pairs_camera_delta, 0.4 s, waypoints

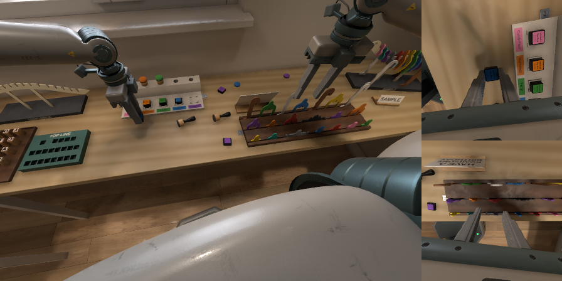R 313 -151 519, 0 52 85, 100 -1 1, 50. L -274 -89 609, 0 53 85, -15 -84 53, 31. Base. Camera 547, 0 -53 -85

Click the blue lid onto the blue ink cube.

R: position x=+0 y=+0 z=+0 | L: position x=+92 y=-82 z=+63 rotation rx=+0.5 ry=-0.3 rz=-0.4 grip=-8
